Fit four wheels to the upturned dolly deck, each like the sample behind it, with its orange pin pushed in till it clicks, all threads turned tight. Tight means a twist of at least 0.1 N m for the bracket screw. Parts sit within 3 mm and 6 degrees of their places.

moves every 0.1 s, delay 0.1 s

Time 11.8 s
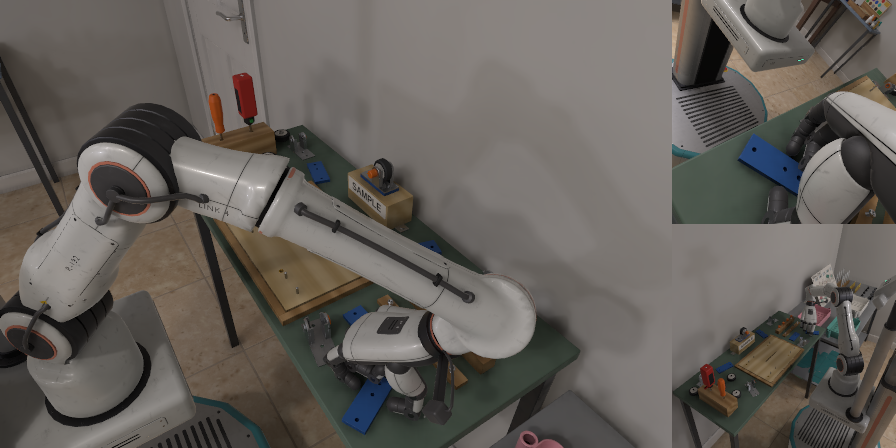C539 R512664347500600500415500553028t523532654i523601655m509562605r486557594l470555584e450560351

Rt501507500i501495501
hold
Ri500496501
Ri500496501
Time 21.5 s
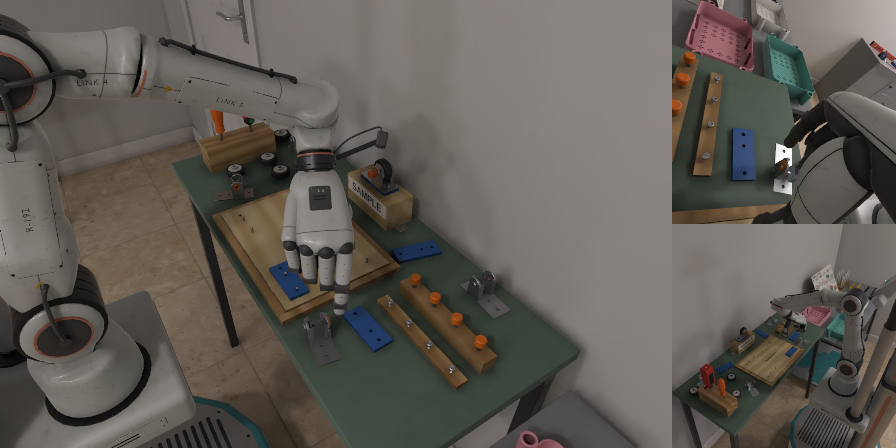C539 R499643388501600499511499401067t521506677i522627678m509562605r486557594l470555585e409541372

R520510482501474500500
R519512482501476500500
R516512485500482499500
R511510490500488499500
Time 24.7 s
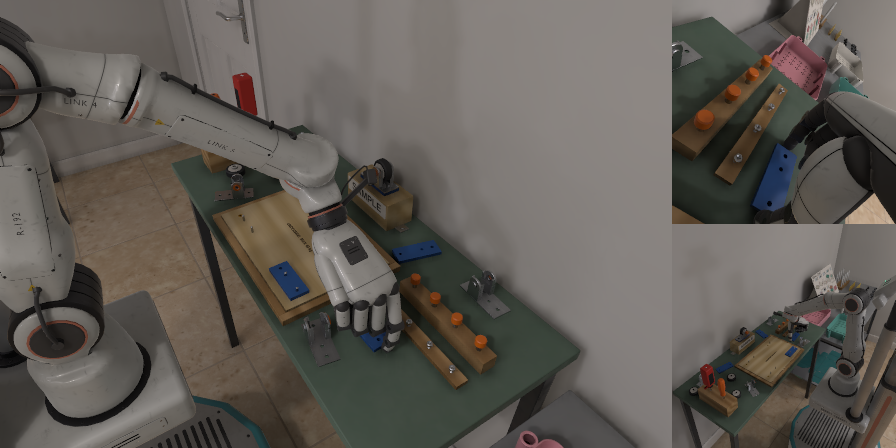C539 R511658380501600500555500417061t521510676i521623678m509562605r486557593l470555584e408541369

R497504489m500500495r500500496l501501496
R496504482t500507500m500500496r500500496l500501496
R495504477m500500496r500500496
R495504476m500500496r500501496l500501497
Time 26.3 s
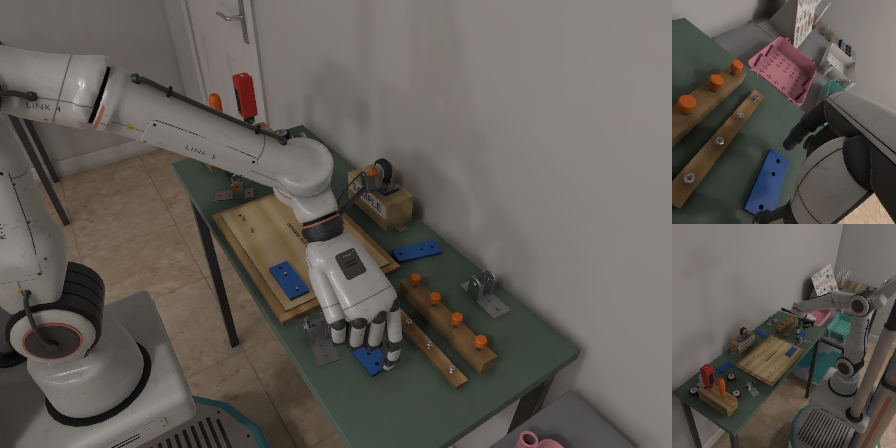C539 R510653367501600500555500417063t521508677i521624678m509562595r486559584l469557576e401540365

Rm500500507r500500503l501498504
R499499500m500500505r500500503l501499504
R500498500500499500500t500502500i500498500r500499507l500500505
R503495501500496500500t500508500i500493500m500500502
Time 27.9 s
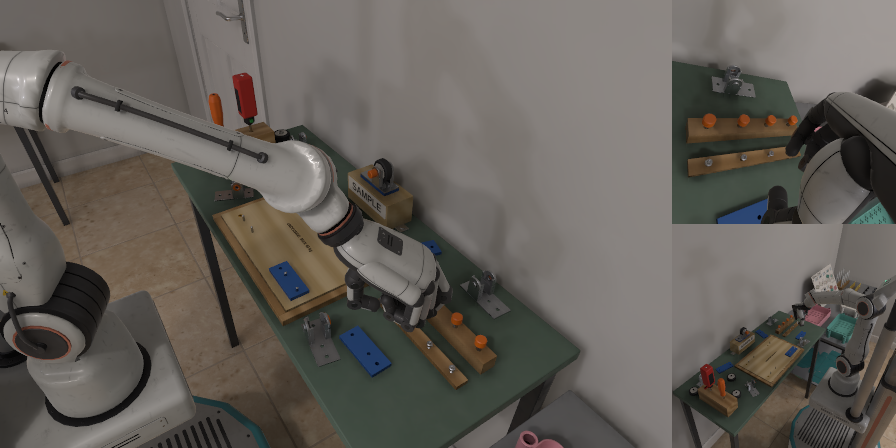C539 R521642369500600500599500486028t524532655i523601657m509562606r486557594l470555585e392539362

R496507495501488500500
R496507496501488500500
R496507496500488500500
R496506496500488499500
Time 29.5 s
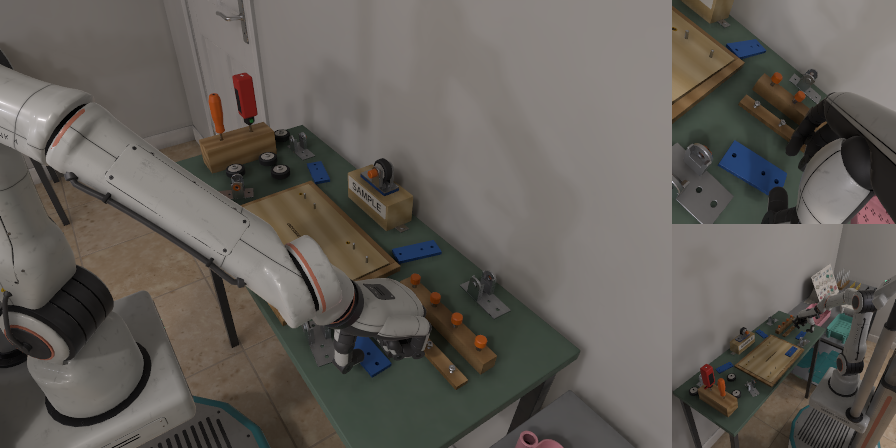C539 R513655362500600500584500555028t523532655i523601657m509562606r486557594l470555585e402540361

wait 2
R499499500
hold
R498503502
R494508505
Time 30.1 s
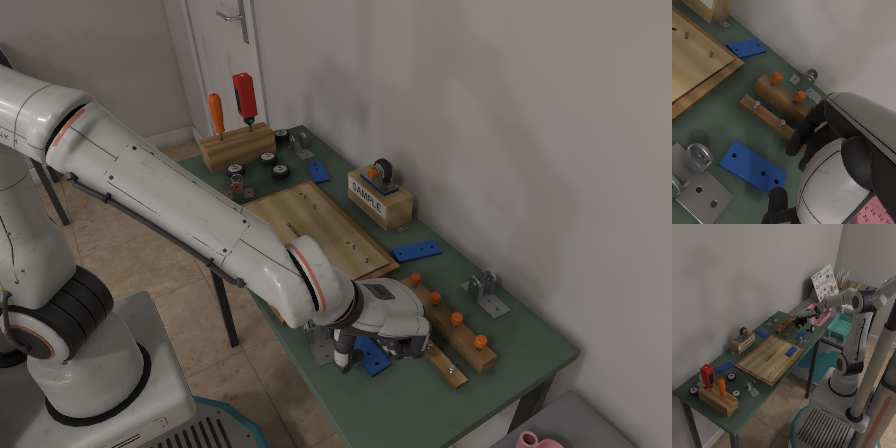C539 R513655362500600500584500555028t523532655i523601657m509562606r486557594l470555585e402540361

R493514507
R494518506
R496517503
R498513500
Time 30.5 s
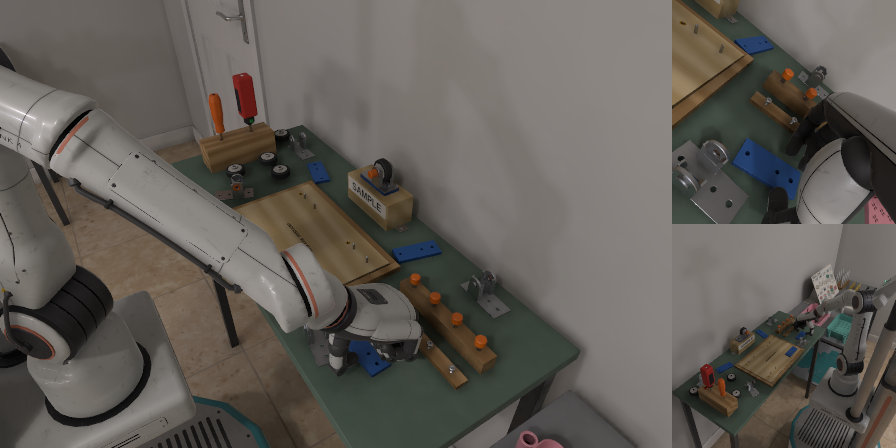C539 R511661364500600500584500555028t523532655i523601657m509562606r486557594l470555585e403540361

R500507500
Ri500501501
R499504499
Ri499502502
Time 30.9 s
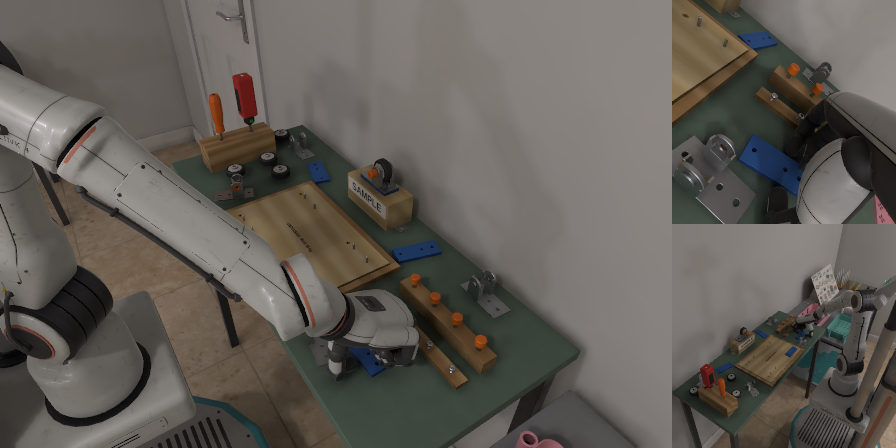C539 R511664364500600500584500555028t523532654i524600655m509562606r486557594l470555585e404540360

Ri499503502
Rt501508501i500497502
hold
Rt501506500i500496501
Rt500503500i500496501
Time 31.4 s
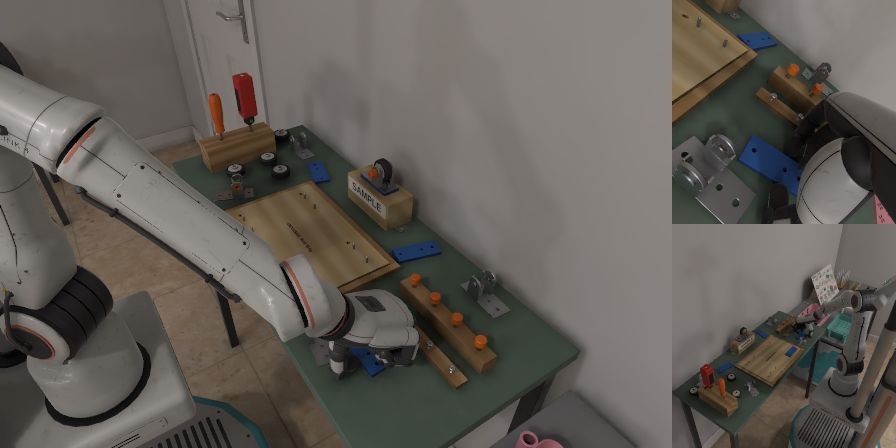C539 R511664364501600500584499555021t524537655i524598656m509562606r486557594l470555585e404540360

Ri500496501
Rt500499499i500499500m500500499
Rt500504497i501494498m500500496r500500497l500501497
Rt501510496i502490496m500499495r500500496l501500496
R498501500t501511497i502489497m500500495r500500496l501501496
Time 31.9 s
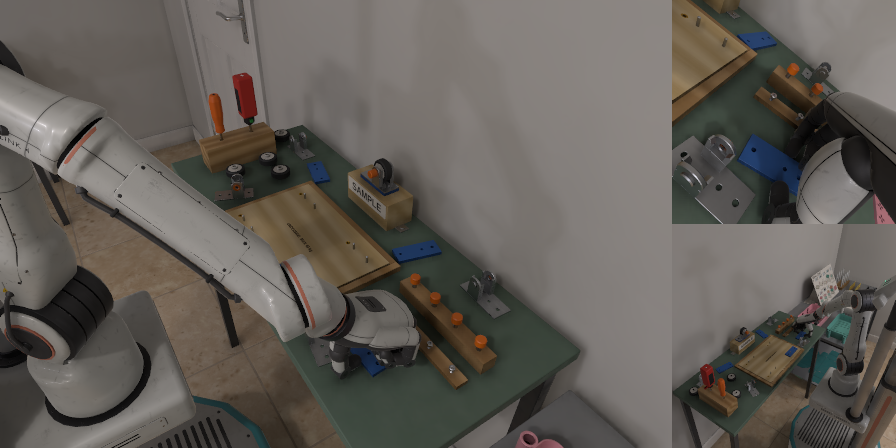C539 R511664364501600500584499555019t524539654i524596655m509562604r486557593l470556584e405540360

R498498500t501511497i501489498m500500495r500500496l501501496
R499494500t501511497m500500496r500500496
R500491500t501512496i502488496m500500496r500501496l500501497
R500487500t501513496i502488496m500500496r500501496l500501497
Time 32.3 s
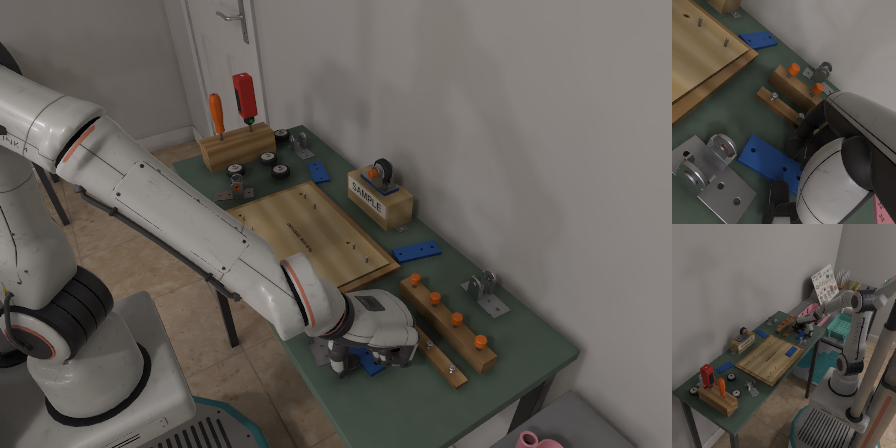C539 R511664364500600500584500555017t524540654i524595656m509562597r486557587l470557578e404540360

R500485500m500500496r500501496l500501497
R500485499t501514495m500500496r500501496l500501497
R500486500
R499490500i502488495m500501497r499502498l500501498
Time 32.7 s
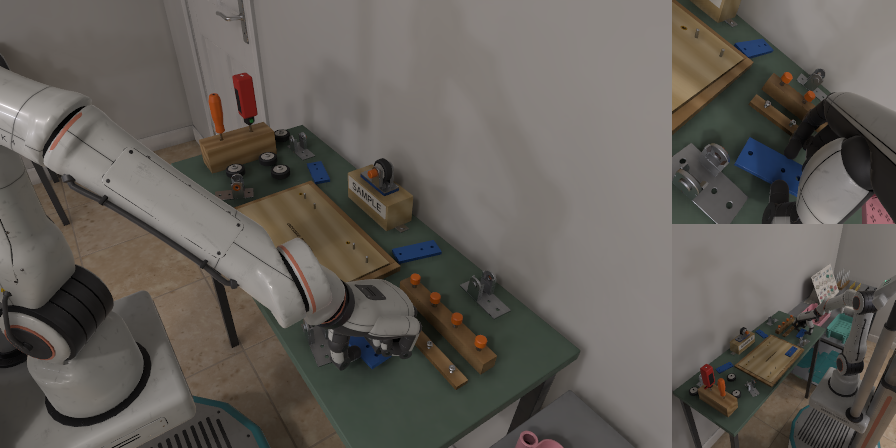C539 R511658364500600500584500555017t524540655i524595656m509562592r486558582l469558575e400540361

hold
Rm500502498r499502498
hold
hold
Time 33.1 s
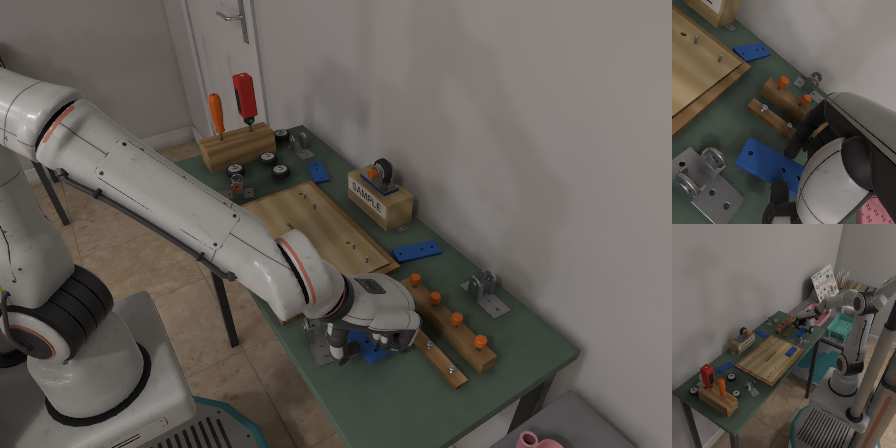C539 R511655364500600500584500555018t524540655i524595656m509564589r485561579l469559572e399539362

hold
hold
R500500501
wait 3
R502498504501503500500
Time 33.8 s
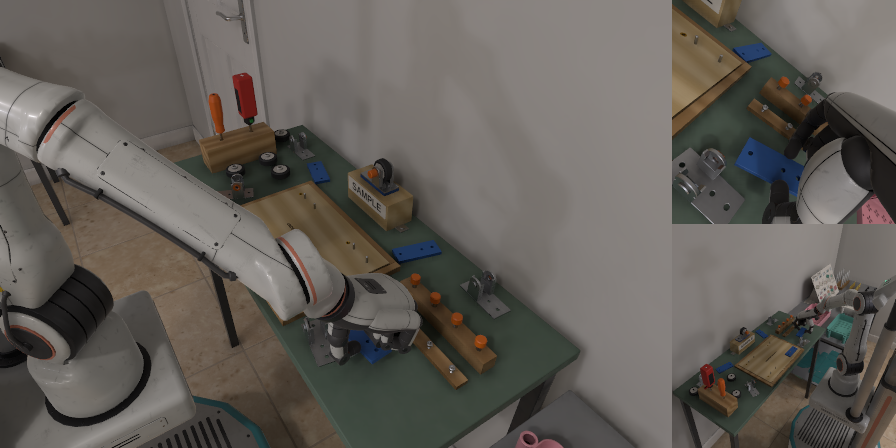C539 R511655364500600500584500555018t524540655i524595656m509564589r485561579l469559572e399539362

R504496508501507500500
R504495511500511500500
R505494514499513500500
R505494514499514500500
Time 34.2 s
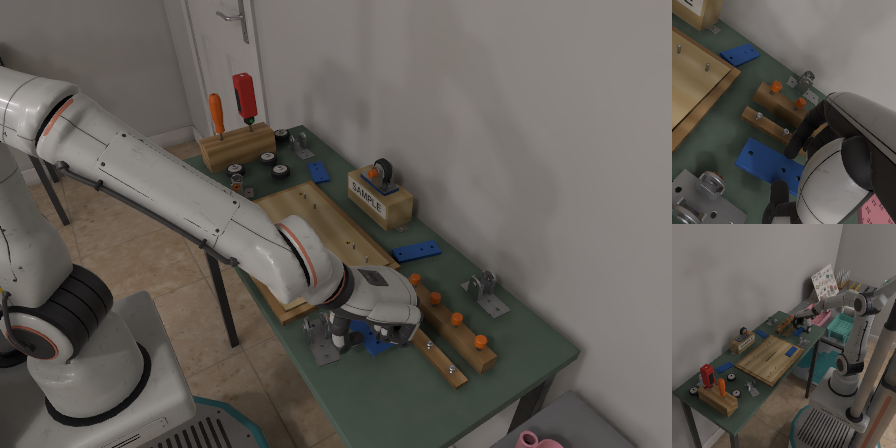C539 R512654368499600501590500544018t524540655i524595656m509564589r485561579l469559572e397539362

R505495513500513500500
R504495512500513500500
R504495510500512500500
R503495509500511500500
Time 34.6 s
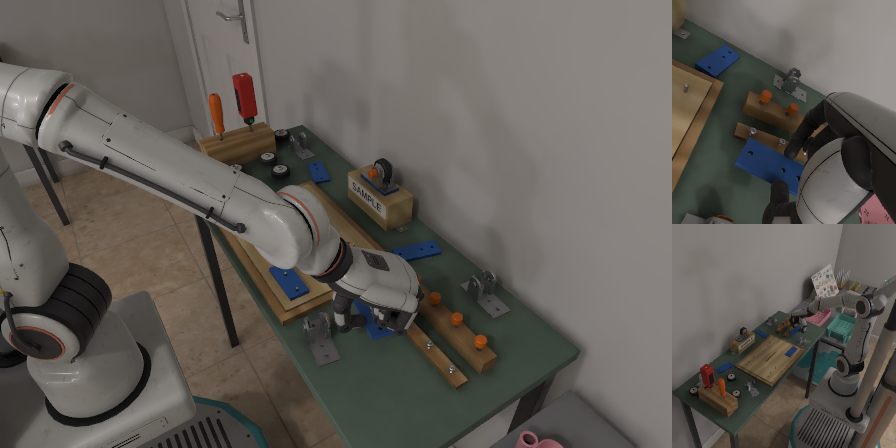C539 R514652374499600500597501525018t524540655i524595656m509564589r485561579l469559572e393539363

R503496509500511500500
R503497508500510499500
R503497508500510500500
R503497508500511500500
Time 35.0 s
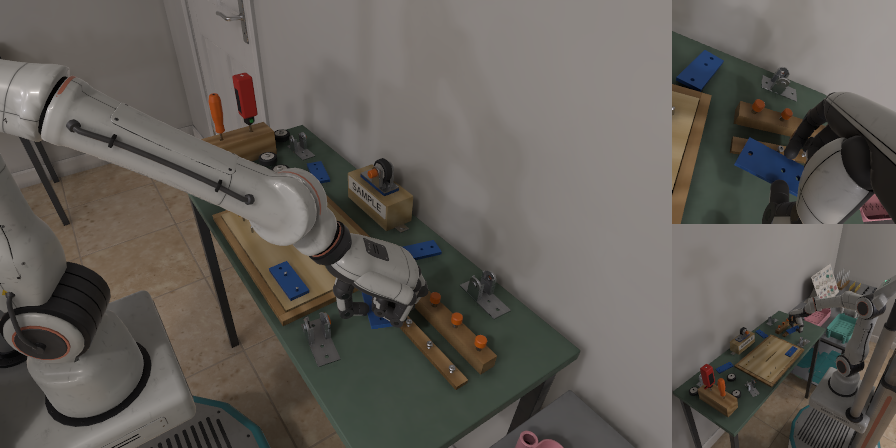C539 R516650378499600501600500509018t524540655i524595656m509564589r485561579l469559572e392539363

R503497509500511500500
R502497509500512500500
R503496509500514500500
R504496511500516500500
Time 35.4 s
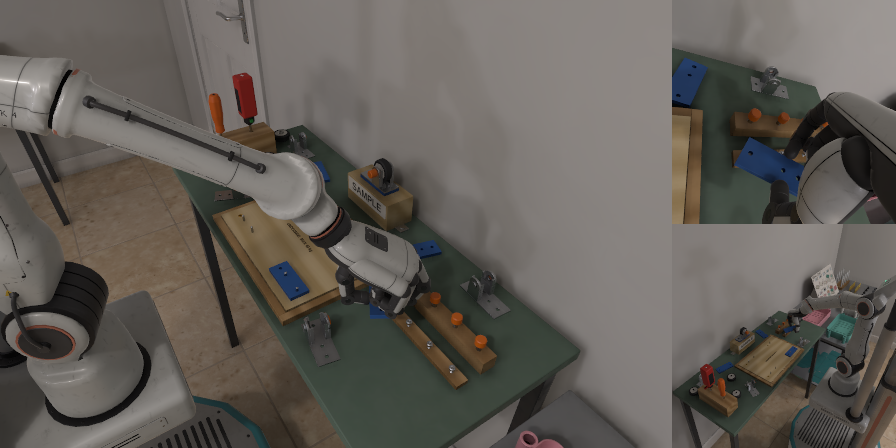C539 R517649382499600501600501491018t524540655i524595656m509564589r485561579l469559572e392539362

R504495513500518500500
R504495515500522500500
R505494517500525499500
R505495519500527500500
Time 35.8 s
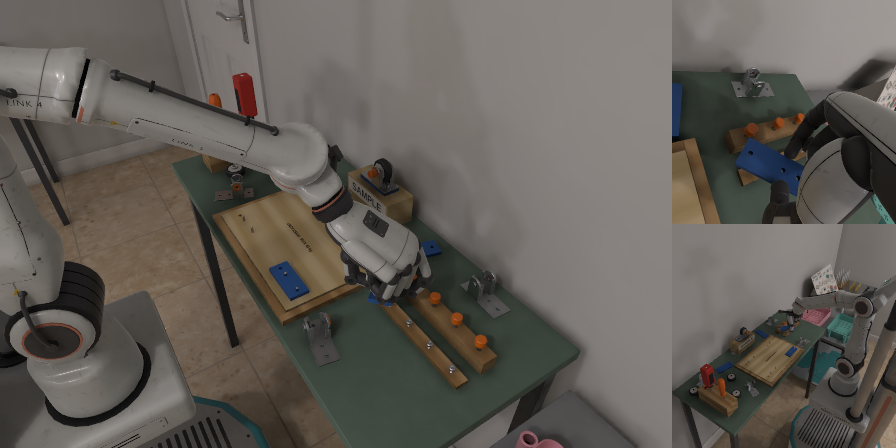C539 R518647388500600502592501461018t524540655i524595656m509564589r485561579l469559572e396539363

R503495519501528500500
R502496520501528500500
R502496520500528500500
R501497520500528501500
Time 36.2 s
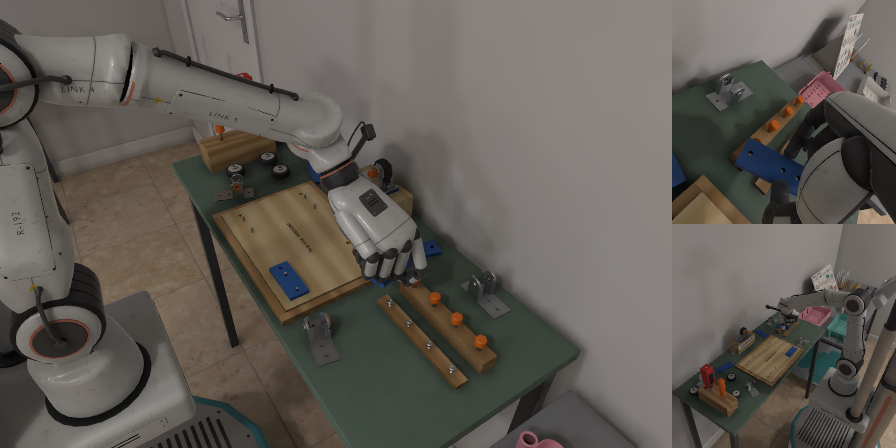C539 R520645397503600503568501427018t524540655i524595656m509564589r485561579l469559572e406540369

R499498519501527501500
R498498519501527501500
R497498520501528501500
R496498520501527501500
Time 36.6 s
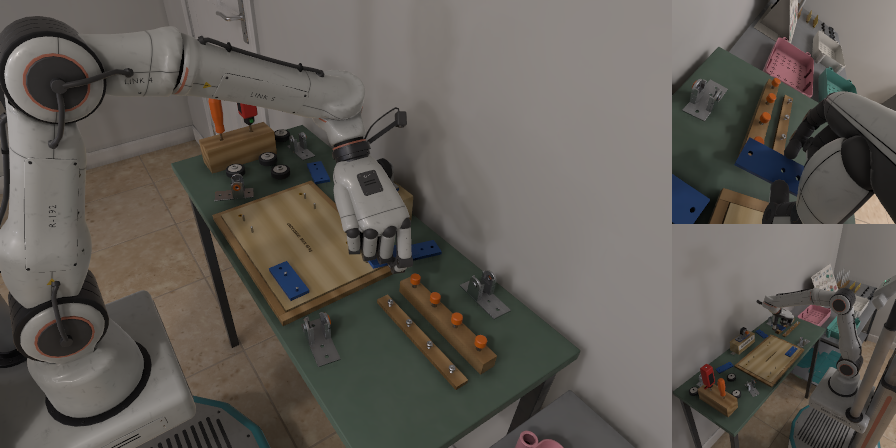C539 R520643405505600503531501405018t524540655i524595656m509564589r485561579l469559572e419544378

R495498519501527500500t502513495
R494499519501527500500
R492499520501528501500
R490498519501527501500
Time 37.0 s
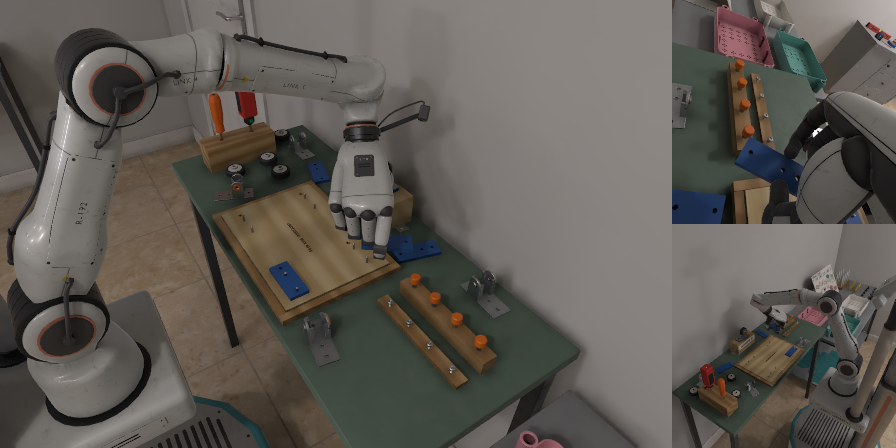C539 R517642414507600501489502401018t525540655i524594656m509564589r485561579l469559572e429550388

R489497519502527500500
R488498519502527500500
R487500519501528501500
R485505519501528501500
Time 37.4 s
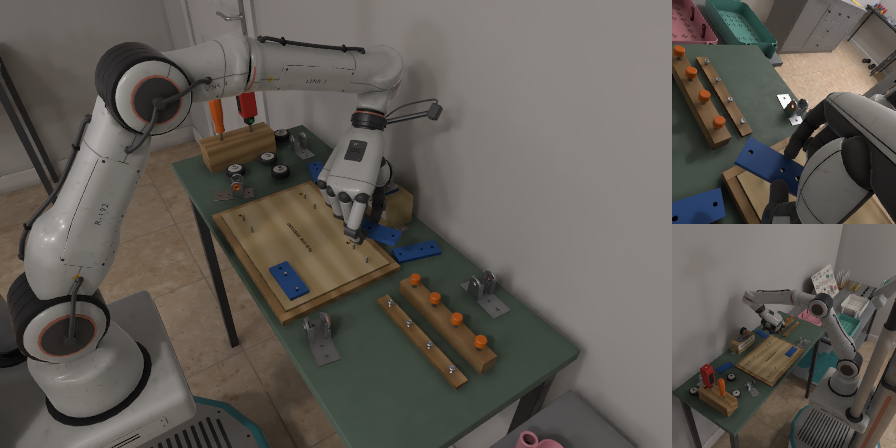C539 R512641422508600498449503414018t525540655i524594656m509564589r485561579l469559572e437557394

R485510517502526500500
R488516513502525500500
R492521508501524501500
R495522503501518501500
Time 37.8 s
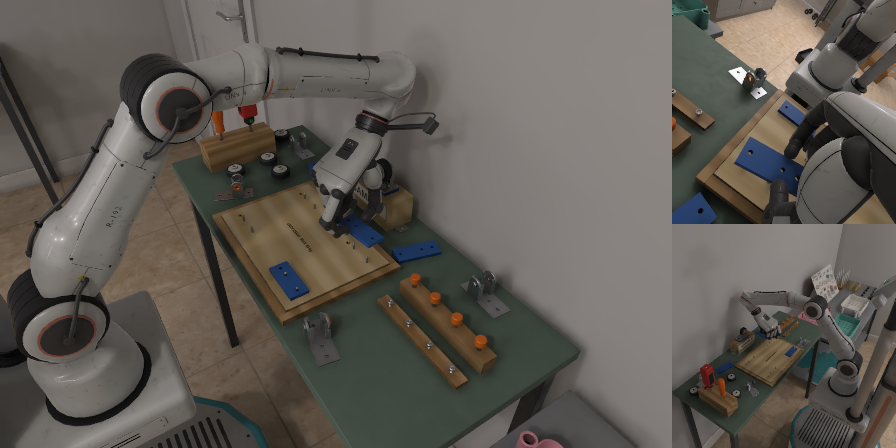C539 R507647429508600495420503440018t525540655i524594656m509564589r485561579l469559572e442562397

R498518500502510500500
R499509499503504500500
hold
hold
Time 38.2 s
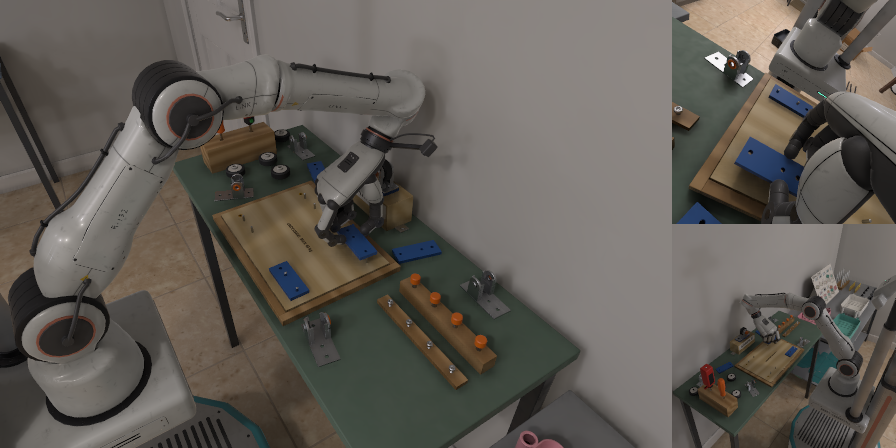C539 R506653429507600495412504452018t525540655i524594656m509564589r485561579l469559572e445564397

hold
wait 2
R499499499
R499499498
hold
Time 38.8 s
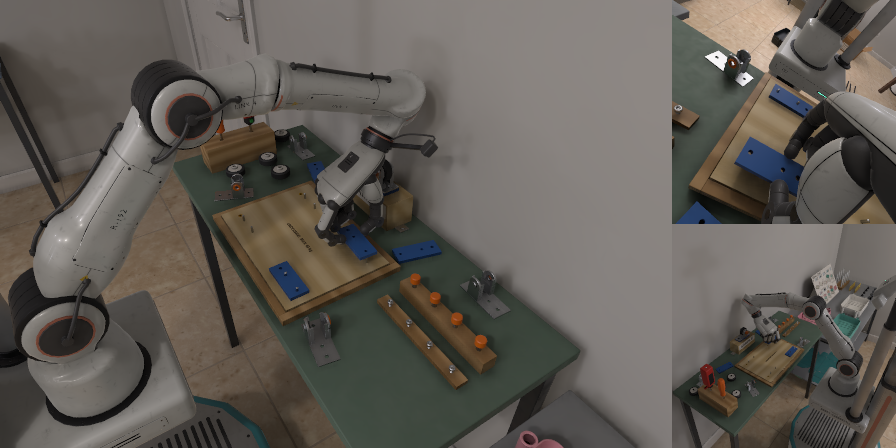C539 R506653429507600495412504452018t525540655i524594656m509564589r485561579l469559572e445564397

hold
hold
R499501499498498500500
R499503498496497500500
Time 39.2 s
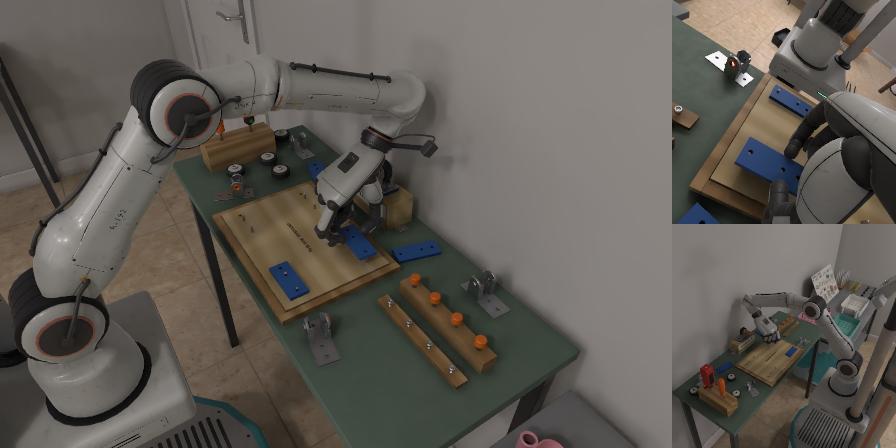C539 R506653429507600495412504452018t525540655i524594656m509564589r485561579l469559572e445564397

R498505499497498500500
R499504499498499500500
R499504499
R499505500
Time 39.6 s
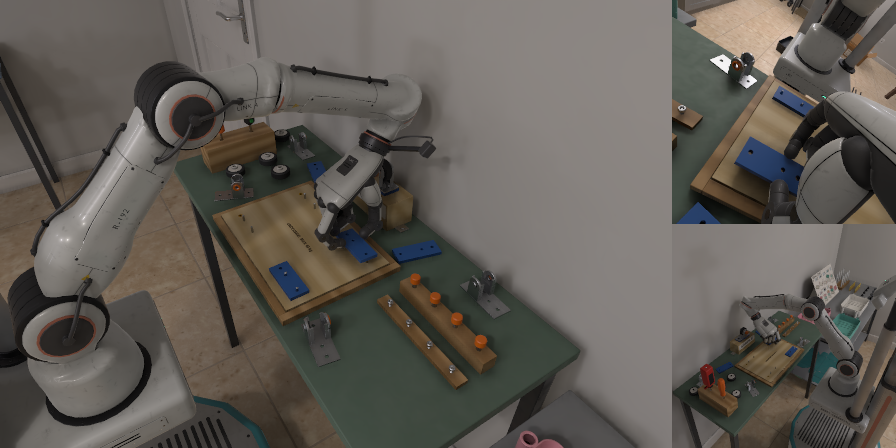C539 R506655429507599491414502449018t525540655i524594656m509564589r485561579l469559572e446565398

R499506499
R500508499
hold
hold
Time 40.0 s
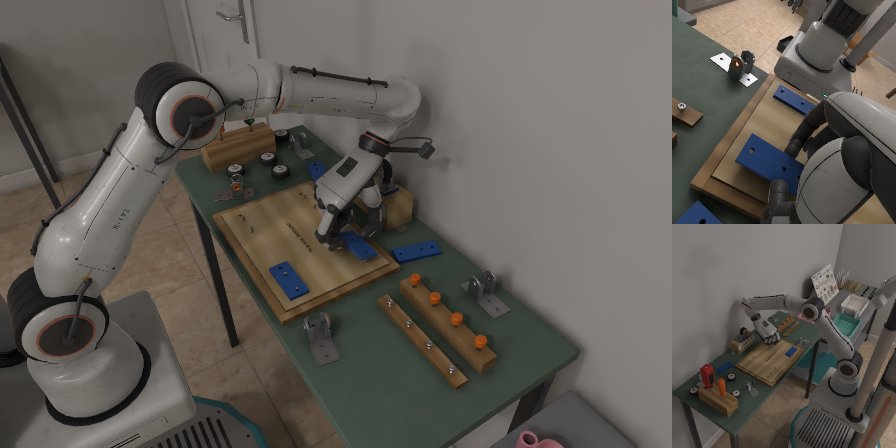C539 R506657429508599491414502449018t525539655i525592654m509564589r485561579l469559572e446565399

hold
hold
R499497499
R499494499
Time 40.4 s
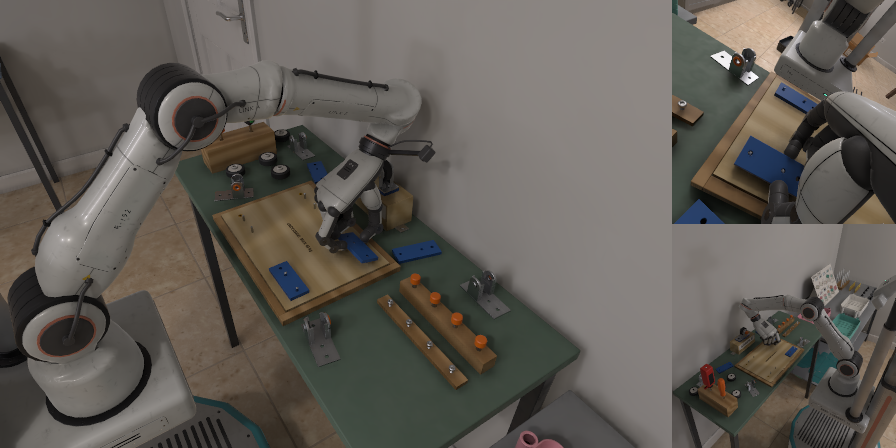C539 R506657429507599491414502449017t525539656i525592654m509564589r485561579l469559572e446566399

R499491499
R499490499t501515493i501492498
R499492499
R500494499
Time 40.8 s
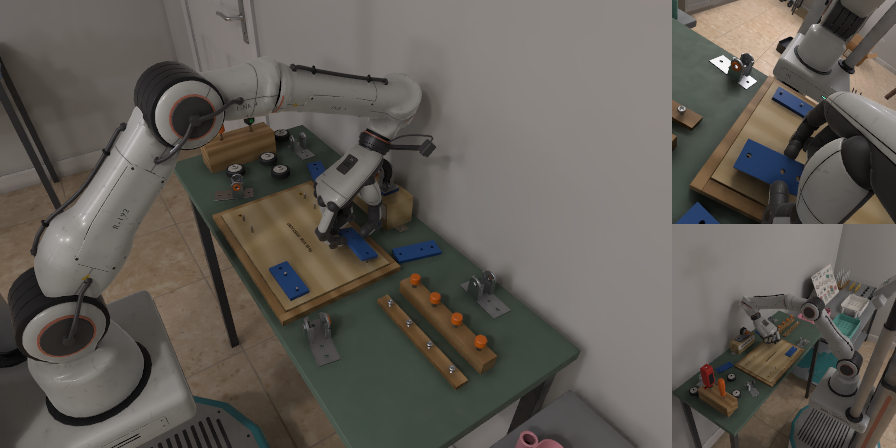C539 R506654429507599491414502449017t524539656i525592654m509564589r485561579l469559572e445565398

hold
hold
hold
R499500499500501496500
R499501499500502493500
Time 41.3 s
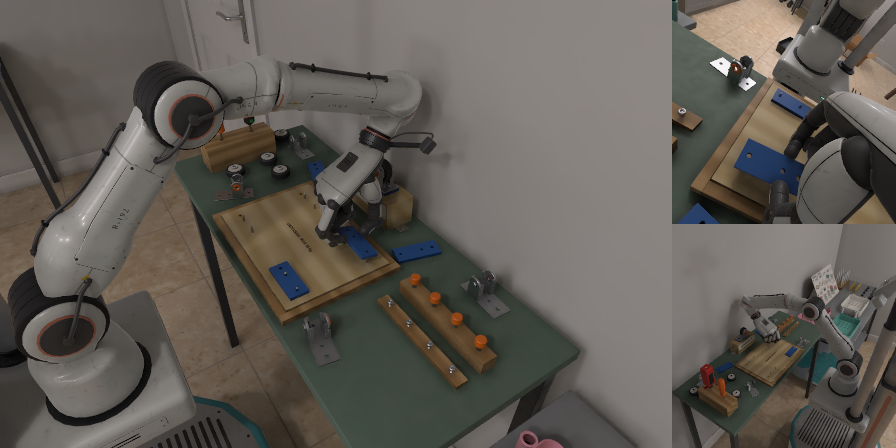C539 R506653429507599491414502449017t524539656i525592655m509564589r485561579l469559572e445565398

R498501499500502492500
R499502499501502494500
R499502499501501497500
R499503499
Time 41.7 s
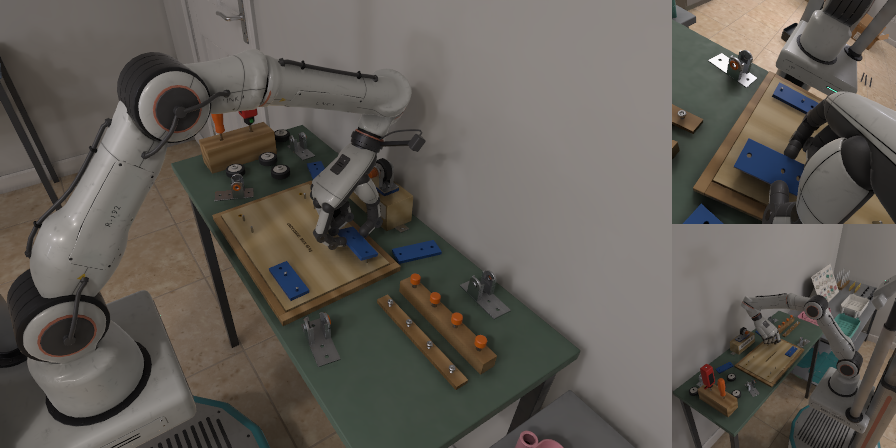C539 R506654429517598491413511452017t524539656i525592655m509564589r485561579l469559572e441561397

R499503499
R499504499
R500504499
R499504499
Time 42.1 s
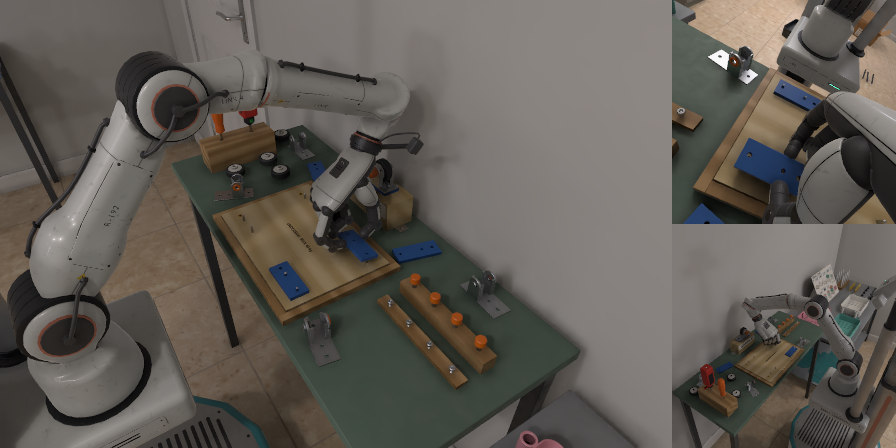C539 R506656429518598491413512452017t524539655i525592655m509564589r485561579l469559572e441561397

R499502499
Rt503515493i501492498
hold
hold
